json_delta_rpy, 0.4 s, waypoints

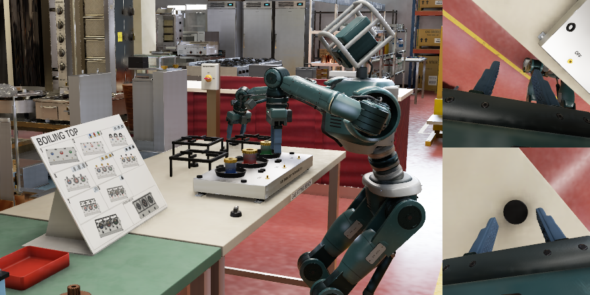R 420 -707 869, 14 -25 -96, -85 -52 2, 65. L 385 363 1012, 0 1 -100, 0 -100 -1, 55. Base. Camera 659 2232 1362, -6 -98 -18, -100 6 0

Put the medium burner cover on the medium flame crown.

{"right": {"position": {"x": 4.8, "y": -5.9, "z": -26.4}, "rotation": {"roll": 0.0, "pitch": -0.6, "yaw": 0.0}}, "left": {"position": {"x": -0.1, "y": -0.1, "z": 0.0}}}
